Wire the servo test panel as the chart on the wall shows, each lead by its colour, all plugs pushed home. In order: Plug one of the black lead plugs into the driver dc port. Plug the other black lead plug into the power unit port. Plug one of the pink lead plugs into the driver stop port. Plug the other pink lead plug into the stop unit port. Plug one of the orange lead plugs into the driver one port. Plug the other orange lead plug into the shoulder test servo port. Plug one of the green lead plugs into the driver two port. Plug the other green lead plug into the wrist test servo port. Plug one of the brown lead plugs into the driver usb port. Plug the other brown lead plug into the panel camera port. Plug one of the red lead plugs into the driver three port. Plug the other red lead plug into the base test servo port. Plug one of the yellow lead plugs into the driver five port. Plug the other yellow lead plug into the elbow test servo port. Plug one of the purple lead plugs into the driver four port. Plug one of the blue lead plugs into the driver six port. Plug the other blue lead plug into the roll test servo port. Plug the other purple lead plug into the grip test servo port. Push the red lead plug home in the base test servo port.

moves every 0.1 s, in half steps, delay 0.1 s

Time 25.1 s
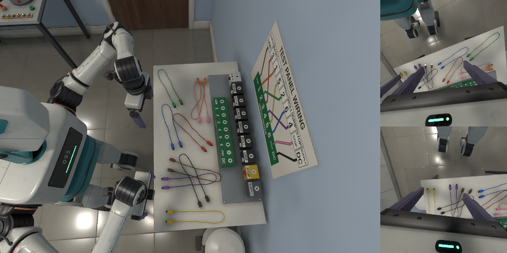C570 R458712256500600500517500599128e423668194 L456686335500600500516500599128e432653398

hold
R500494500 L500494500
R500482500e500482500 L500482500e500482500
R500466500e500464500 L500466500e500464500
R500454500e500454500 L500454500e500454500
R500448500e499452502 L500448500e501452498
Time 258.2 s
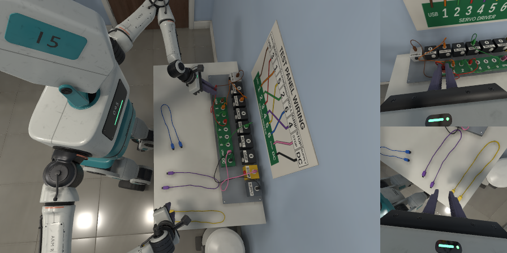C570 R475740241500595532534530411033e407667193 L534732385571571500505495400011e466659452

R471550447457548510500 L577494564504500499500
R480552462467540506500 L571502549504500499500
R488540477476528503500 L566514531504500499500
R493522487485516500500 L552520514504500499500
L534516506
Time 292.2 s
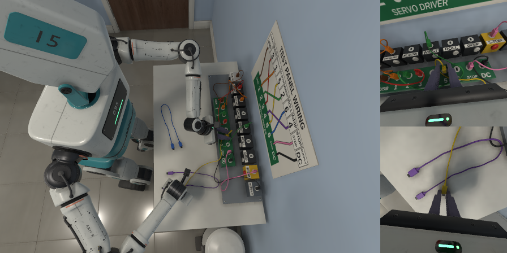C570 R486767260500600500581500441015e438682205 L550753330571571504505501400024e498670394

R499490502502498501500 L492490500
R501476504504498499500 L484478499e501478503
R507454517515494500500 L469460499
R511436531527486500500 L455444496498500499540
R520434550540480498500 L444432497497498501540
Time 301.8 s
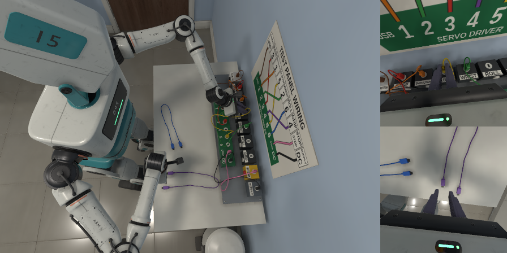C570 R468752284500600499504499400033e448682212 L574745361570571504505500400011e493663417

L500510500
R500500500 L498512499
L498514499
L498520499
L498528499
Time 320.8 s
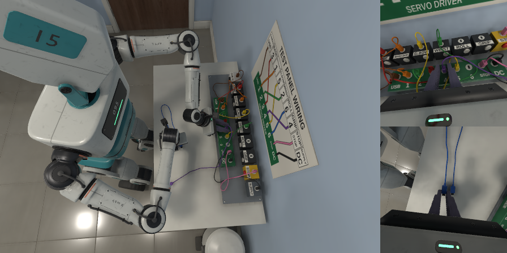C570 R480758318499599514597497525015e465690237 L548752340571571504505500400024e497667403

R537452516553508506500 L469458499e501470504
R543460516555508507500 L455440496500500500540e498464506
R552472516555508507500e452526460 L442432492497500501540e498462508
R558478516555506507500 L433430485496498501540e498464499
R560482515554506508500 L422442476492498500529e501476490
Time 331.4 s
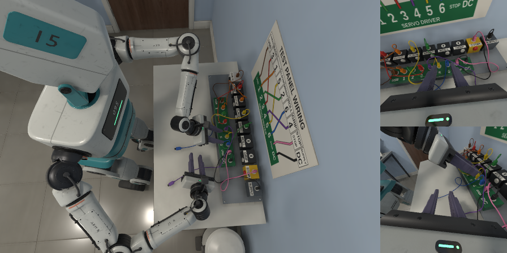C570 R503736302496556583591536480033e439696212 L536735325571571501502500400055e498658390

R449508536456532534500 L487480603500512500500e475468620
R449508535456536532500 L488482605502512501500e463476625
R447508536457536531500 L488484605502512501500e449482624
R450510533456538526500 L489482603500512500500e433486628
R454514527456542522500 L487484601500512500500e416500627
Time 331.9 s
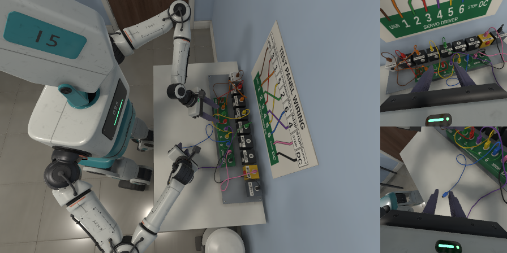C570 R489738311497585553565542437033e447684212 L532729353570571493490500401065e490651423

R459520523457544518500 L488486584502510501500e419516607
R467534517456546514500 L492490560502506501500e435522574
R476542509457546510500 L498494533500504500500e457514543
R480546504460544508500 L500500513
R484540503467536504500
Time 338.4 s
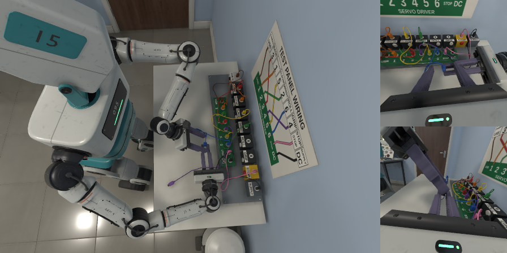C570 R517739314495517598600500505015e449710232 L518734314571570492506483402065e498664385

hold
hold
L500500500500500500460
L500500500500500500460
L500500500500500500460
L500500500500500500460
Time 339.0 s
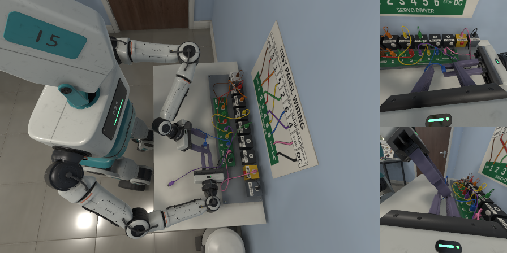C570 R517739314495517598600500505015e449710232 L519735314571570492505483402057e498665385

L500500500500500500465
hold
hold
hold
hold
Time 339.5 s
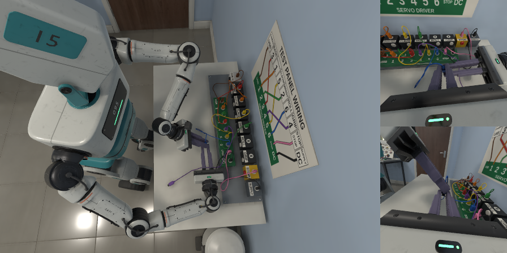C570 R517739314495517598600500505015e449710232 L519735314571570492506483402011e498665385

hold
hold
hold
R499500502500500500518
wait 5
R500498492
R502496480
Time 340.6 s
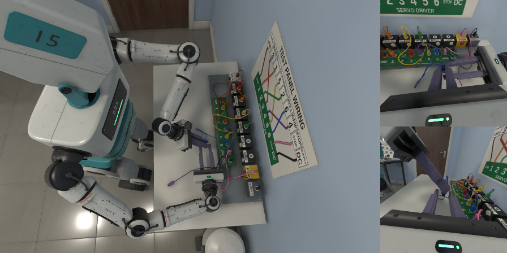C570 R517739314495517598600500505033e449710232 L519735314571570492505483402011e498665385

R499494462497500503500 L502498501
R492494445492502506500 L508498502
R477496440483506516500 L527498506502500501500e501490511
R458500447470508528500 L551498510504500499500e502484515
R443502455463512537500 L573496514506500500500
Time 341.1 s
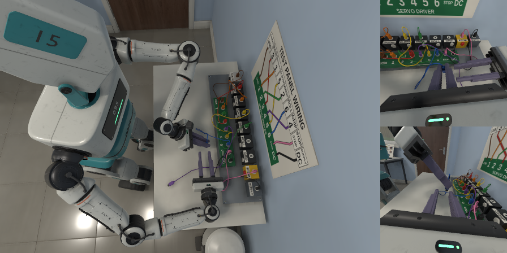C570 R515737303496524597600506503033e445707224 L522735314571570492506484402011e499664386

R435504459458518539500 L589494517508500500500
R431504460456522541500 L597492518508500500500
R429504459456524539500e476464463 L598494520508500500500e500488513
R430504457457526537500e460440454 L593500518508502500500e499492504
R430504457456532534500e479452473 L583510515509502499500e499502496
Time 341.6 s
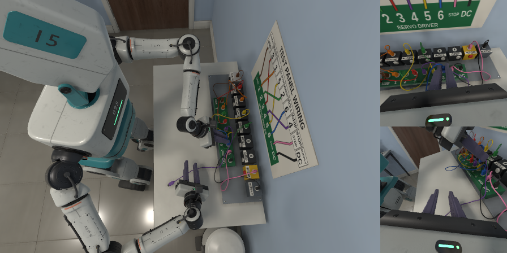C570 R497738291497558581590538476033e431694206 L546733319571571498506491401011e499661391

R432500456456536532500e464442468 L568522511507500498500
R430502455457538531500e467438471 L553536504506500500500
R433500454456540526500 L539536502506502500500
R432504456457540524500 L523528501504502499500
R438512458456542520500 L510516501503500499500
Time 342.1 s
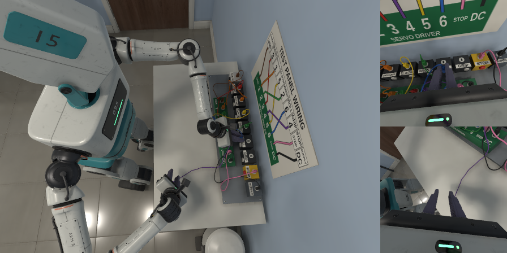C570 R478739279499586551562540432033e421678197 L564740322570571503505499400011e499664387

R449524463455546515500
R460538467457548512500
R469548471460546508500 L500500500
R477546480465538506500
R485532487474528502500
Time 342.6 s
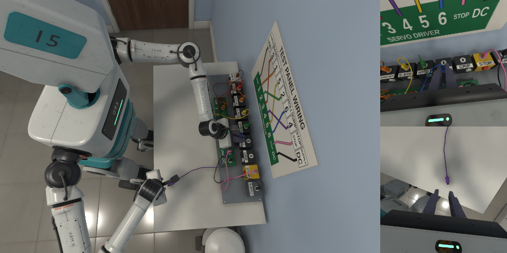C570 R465747269501599512521512403033e424678197 L565742322571571504505500400011e499665386

R492518491485516502500
R497508497496506501500
hold
hold
hold
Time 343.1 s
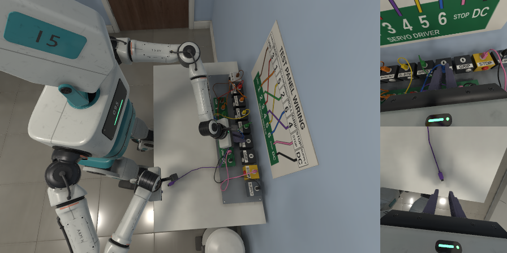C570 R463752267501600500508500400033e429681200 L565742322571570504505500400011e499665386

hold
R506500502500488500500 L513500500
R513500504500474500500 L527502500
R523500507499456502500 L537504501
R529500509499444502500 L543506503
R527500508500450500500 L535508502
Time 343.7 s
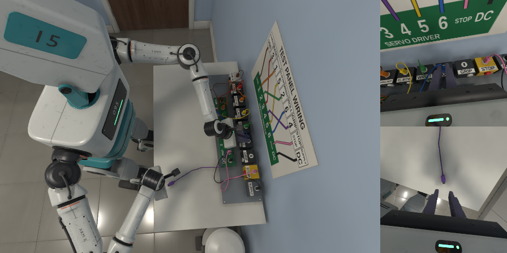C570 R467752268500600500532500405033e431681201 L571742322571571504506500400011e498666385

R519500506500466500500 L523510501
R507500504500482500500 L511508499
L504510499
R500500500 L500510500
L500510500
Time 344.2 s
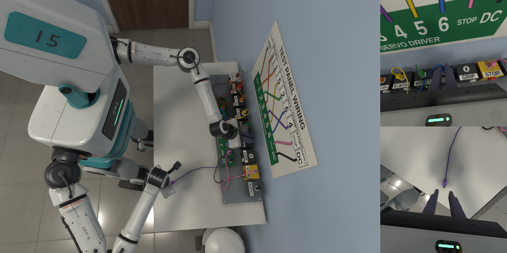C570 R470752269500600500552500415033e435682203 L576745322571571504505500400011e498669383

L500512500
L500514500
L498516499
L498522499
L498528499
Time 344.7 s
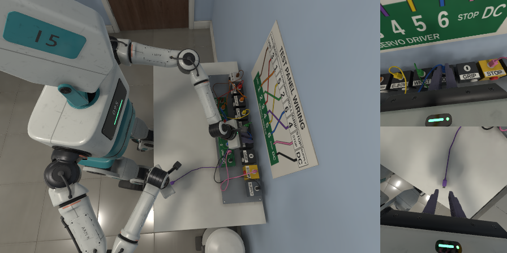C570 R470751269500600500552500415033e435682203 L576747322572570504506500400011e498671382

L498530499
hold
hold
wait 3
R504502499
R506502500
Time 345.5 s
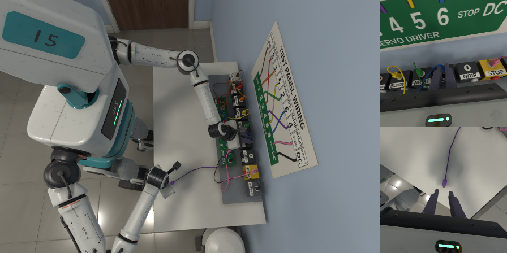C570 R470752269500600500552500415033e435682203 L576748322572569504506500400011e498672382

hold
hold
hold
R506522502 L498514499
R511544504 L498504499
R513556504 L498500499
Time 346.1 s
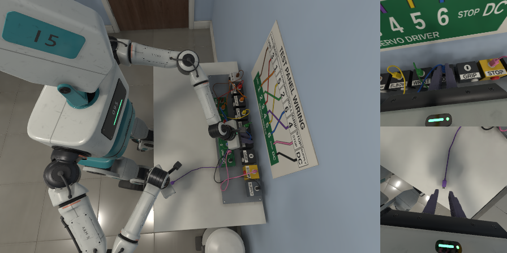C570 R471753269500600500552500415033e435682203 L576748322572570504506500400011e498672382

R510556503 L498498499
R504546501e502512507 L498496499
R502530501
R500512500
hold
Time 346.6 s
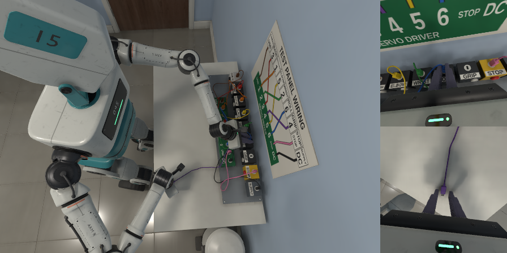C570 R473766270500600500552500415033e436687206 L576748322571570504505500400011e498671382

hold
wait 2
R497500501
hold
hold
R498500499
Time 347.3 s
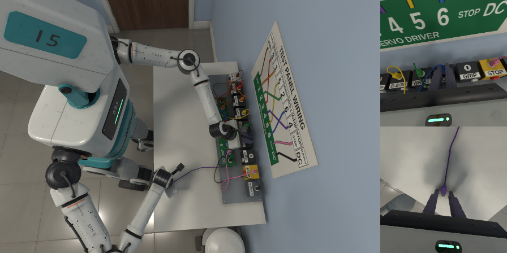C570 R473767270500600500552500415033e436687206 L576748322571570504505500400011e498671382

hold
R500500500500498500467 L498496499500500500514
R500500500 L498496499500500500513
R500500500500500500500
hold
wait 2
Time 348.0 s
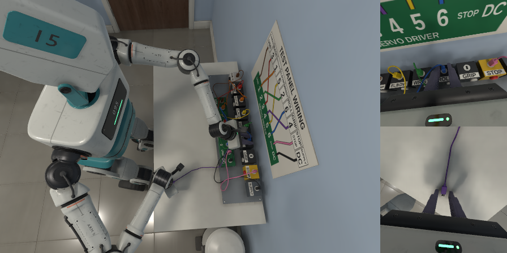C570 R472767270500600500553500415033e436687206 L576748322571570504505500400024e498671382

hold
hold
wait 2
R500488500502500501500 L494492500
R503474503506496500500 L485482500
R512456510517488499500 L473464498
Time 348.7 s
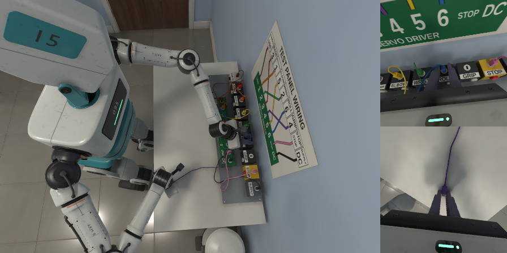C570 R473766270500600500553500415015e436687205 L575747322571570504505500400024e498671383

R519442519528478498500 L461450496e503458516
R527440527540468498500 L451442495
R535444534547464496500 L445440495499500502540
R549456538553464491500 L433452485497500501540
R558468541555464486500 L423464478496500501540
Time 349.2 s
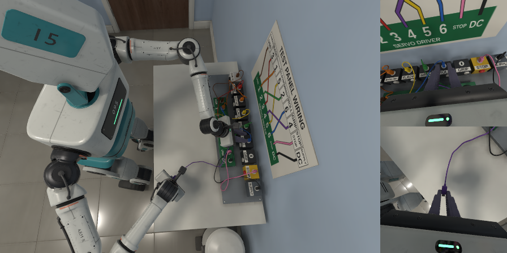C570 R478751276498596529570522432015e430680201 L564734321571570503505499400024e499661388

R564478543554466481500 L413480471494500500540
R565482546553468477500 L410492468492498500540
R567484546553470472500 L406496464491498501540e498494472
R566484544553472471500 L404496464491500501540
R566482544554476469500 L406494464492500500540
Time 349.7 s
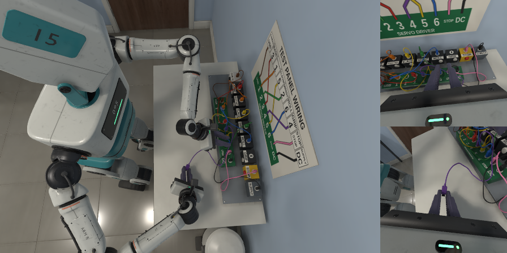C570 R496745288496570572591532474015e432689204 L541728313571570498505492400024e498657386

R567480542554480469500 L408496465492500500525
R565482539552484468500 L412496466493500502500
R560484536548488467500 L420496469493500502500
R546488527536492473500 L438498477494500500500
R530492518522496482500 L461498486
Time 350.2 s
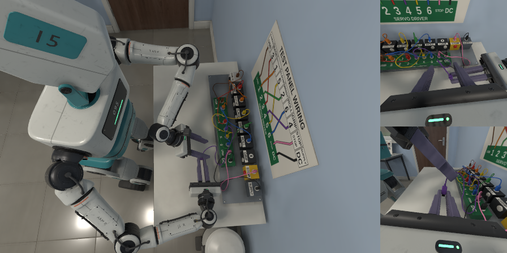C570 R513740299495528596600509503015e445705222 L516726304571570492505484401064e497659376

R516496509511498491500 L481498494
R504500501503500497500
hold
hold
hold
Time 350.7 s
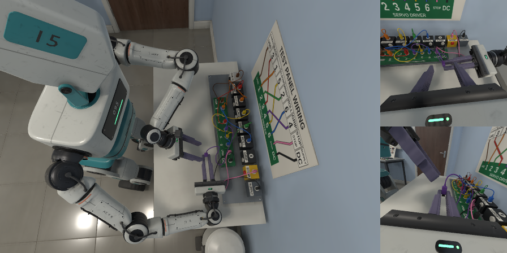C570 R517738301495517598600500505015e449707228 L511726302571570491505483402065e497660372

hold
R500500500 L513512498
L524524497e500504500
L533532496
L535534496498500499500
L528528498
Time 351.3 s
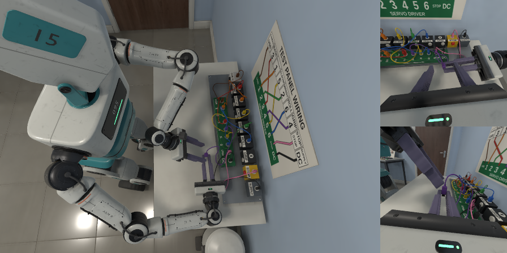C570 R517738301495517598600500505015e449707229 L515730302571570492505483402065e497661373

L518516497
hold
L500502500
L500500500500500500460
L500500500500500500460
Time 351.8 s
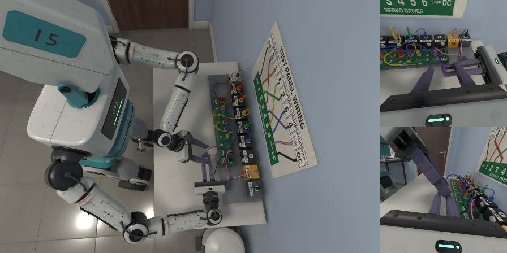C570 R517739301495518598600500505015e449707229 L520735301571569491505483402065e497664374

L498500499500500500460
hold
L500500500
L500500500500500500460
L500500500500500500474
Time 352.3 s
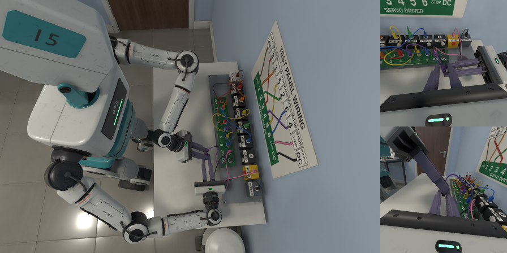C570 R517739301495518598600500505015e449707229 L519735301571569491505483402025e497664373

hold
hold
hold
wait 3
R500500500500500500518
hold
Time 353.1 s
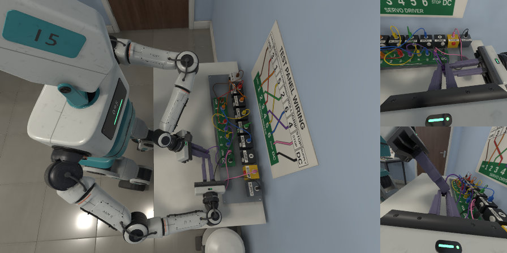C570 R517739301495517598600500505015e449707229 L519735301571569491505482402011e497664373

hold
hold
hold
R501498490
R503496478 L502500501
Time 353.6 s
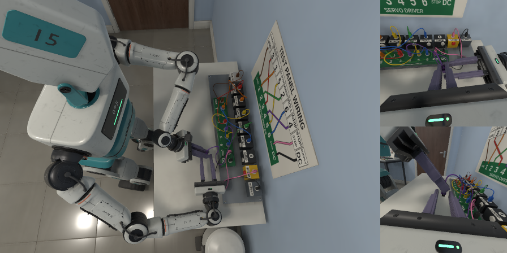C570 R517738301495517598600500505033e449707229 L519735301571570491505483402011e497664373

R503494463 L505498497
R502492454 L511498493
R502492461 L529494480502500501500
R502494473 L549492469506500500500
R500498485 L568488463506500500500
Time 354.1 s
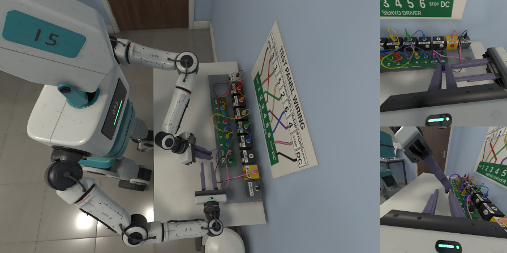C570 R518737291495517598600500505033e449705227 L524734298571570493505484401011e497664372

L578488464506500500500
R500500500 L587488477506502500500
L588492494506502500500
L585498516506502500500
L575504534506500500500
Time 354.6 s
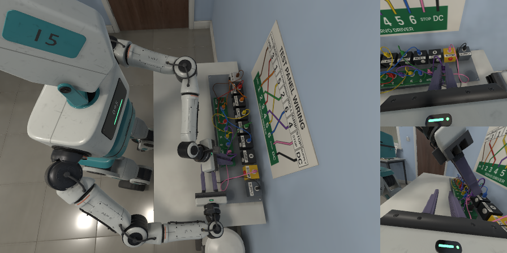C570 R518737290495517598600500505033e449704226 L547731293571571498506491401011e495663366

L564516543506500500500
L555526540506500500500
L546534527506500500500
L540536513506500500500
L528530505506500500500
